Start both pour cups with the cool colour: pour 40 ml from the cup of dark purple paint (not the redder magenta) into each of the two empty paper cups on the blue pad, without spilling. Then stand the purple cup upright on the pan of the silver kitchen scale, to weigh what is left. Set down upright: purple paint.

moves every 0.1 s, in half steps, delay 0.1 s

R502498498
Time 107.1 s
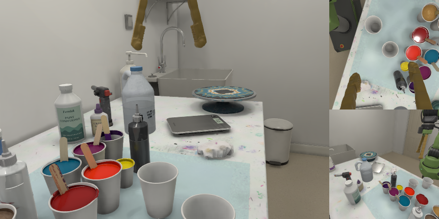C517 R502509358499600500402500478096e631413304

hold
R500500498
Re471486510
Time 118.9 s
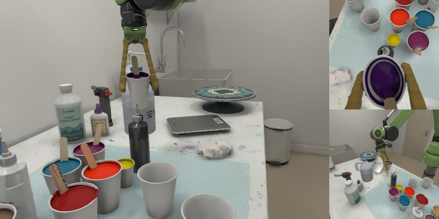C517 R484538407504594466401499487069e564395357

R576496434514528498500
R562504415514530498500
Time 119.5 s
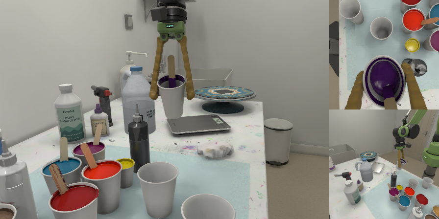C517 R504539383497598481402500519069e582380338

R537516400516526496500
R531520399515524494500
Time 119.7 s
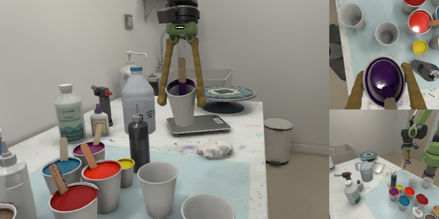C517 R509540373496599487404500529069e587377331

R525526400515520492500
R521528398515518492500
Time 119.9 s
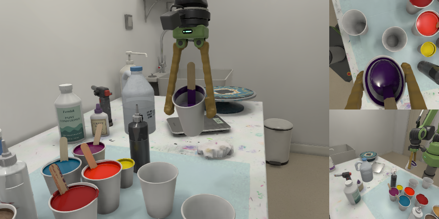C517 R512543363497600494407500537069e588375326

R521528396515518492500
R519528399515518492500
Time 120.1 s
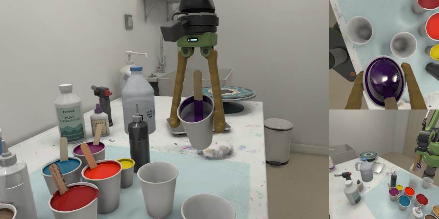C517 R514546353500600500410500543069e587375322

R518526409513516492500
R514520424511514492500
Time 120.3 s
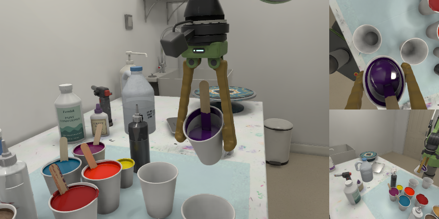C517 R516549342502600506412499548069e585375318

R509514446507510493500
R506508465503506496500
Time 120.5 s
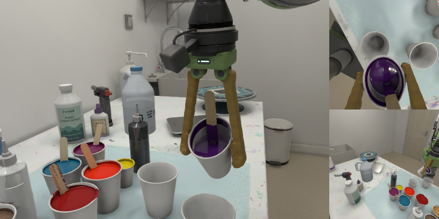C517 R517551335505599510415499552069e581376315

R502504484500504498500
hold
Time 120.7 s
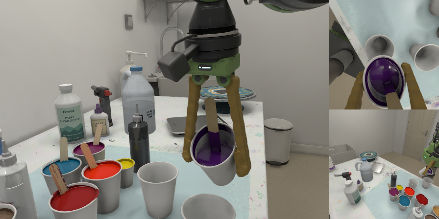C517 R518552333506599511416499554069e579377313

hold
hold
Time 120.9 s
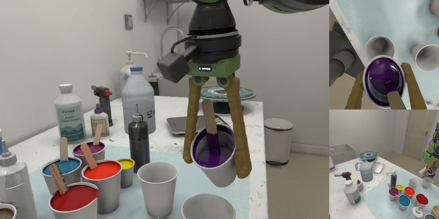C517 R518553332506599510416500554069e579377313

hold
R501500496504500497500
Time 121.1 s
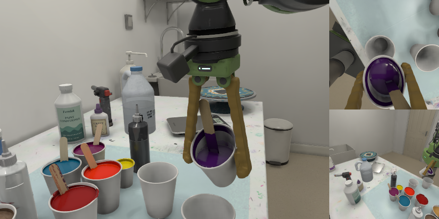C517 R518553332506599510416500554069e579377313

R504504497507500495500
R504512497515500490500
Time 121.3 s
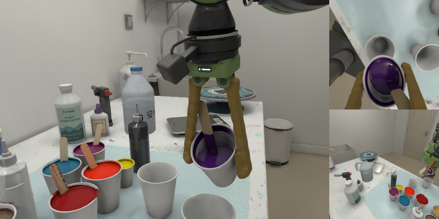C517 R518553332507599512416500554069e578377313

R506518501522500485500
R502518500526500482500
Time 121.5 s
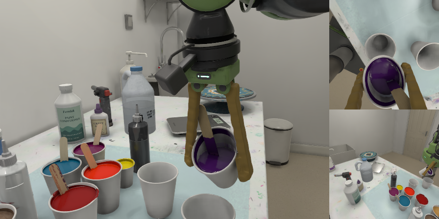C517 R519555333511598517416500554069e575379312

R502514500528500482500
R502508500528500482500
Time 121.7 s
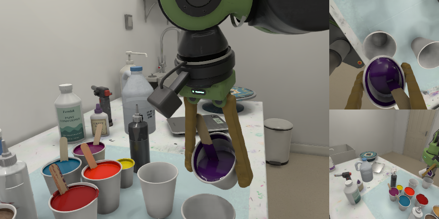C517 R519557333517595527416500554069e569381310

R500504498524500483500
R500502498519500487500
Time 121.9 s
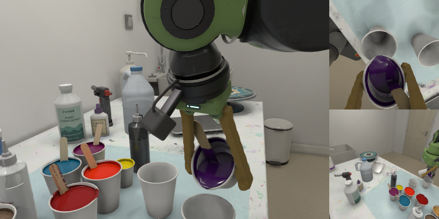C517 R519558333523590536416500554069e562385307

R502500498511500492500
hold
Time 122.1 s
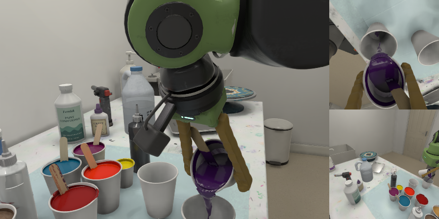C517 R519558333526587541416500554069e558387305

hold
hold
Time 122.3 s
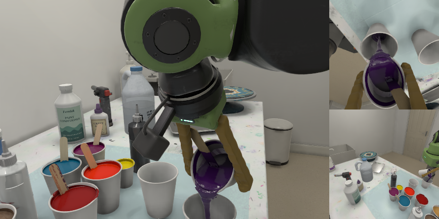C517 R519558333527587542416500554069e557388304

hold
hold
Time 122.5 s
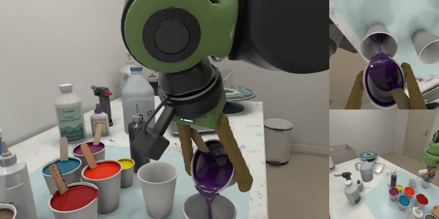C517 R519558333527587542416500554069e557388304

hold
hold
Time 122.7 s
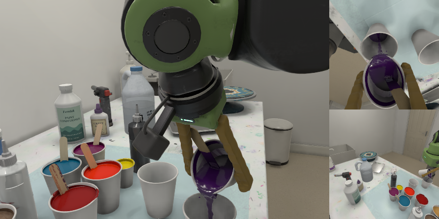C517 R519558333527587542416500554069e557388304

R499500496502500500500
hold
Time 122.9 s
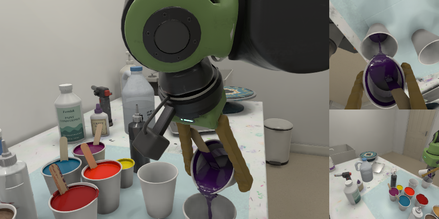C517 R519558333527587542416500554069e557388304

R500498498
hold
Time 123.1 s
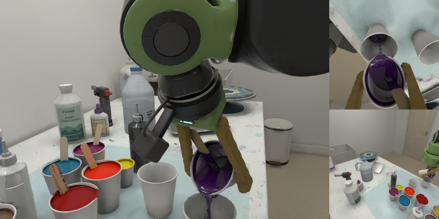C517 R519558333527586542416500554069e556388304

hold
hold
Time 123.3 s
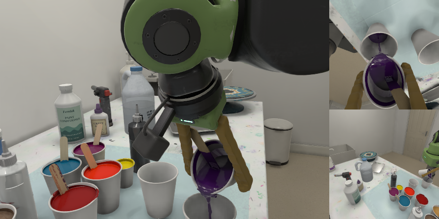C517 R519558333527587542416500554069e557388304

hold
hold
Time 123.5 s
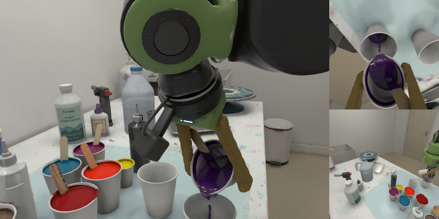C517 R519558333527586542416500554069e557388304

hold
hold
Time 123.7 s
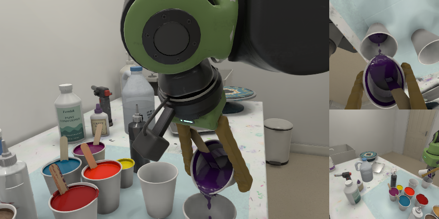C517 R519558333527587542416500554069e557388304

hold
hold
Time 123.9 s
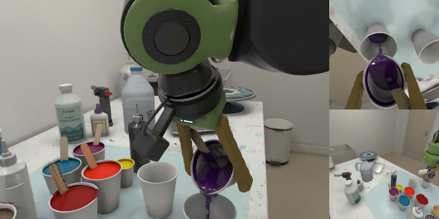C517 R519558333527587542416500554069e557388304

R499498496494500503500
R499496496489500508500
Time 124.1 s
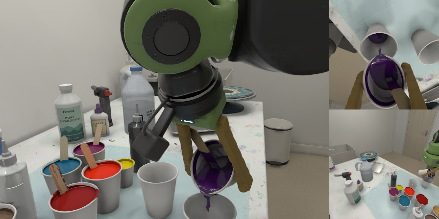C517 R519558333527587542416500554069e557388304

R502494498479500513500
R499490496472500518500
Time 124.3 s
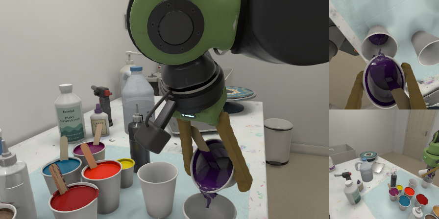C517 R519558333524589538416500554069e559387305

R499482494469500522500
R496474499469500522500
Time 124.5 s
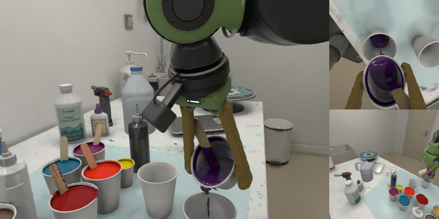C517 R519557333518594527416501554069e564384308

R482468516474498518500
R465468541481498513500
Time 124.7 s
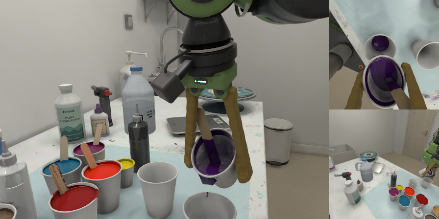C517 R518554333511598516416500554069e573380311

R450474565491496507500
R442482580
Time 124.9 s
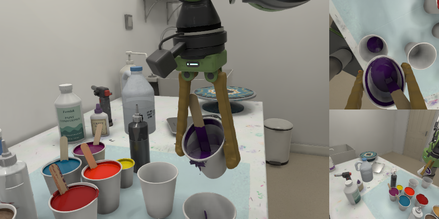C517 R514551339507599510415501553069e578377314

R436498585502496502500
R438512583504494499500
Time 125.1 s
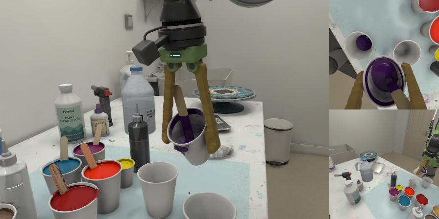C517 R507549348506599509415501552069e578378318

R452514565
R467510543502498500500
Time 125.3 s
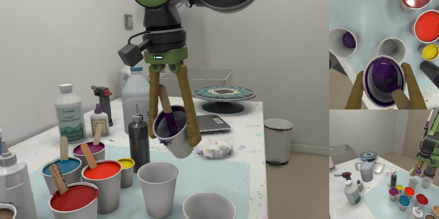C517 R501551356506599510414500550069e574380322

R484504520
hold
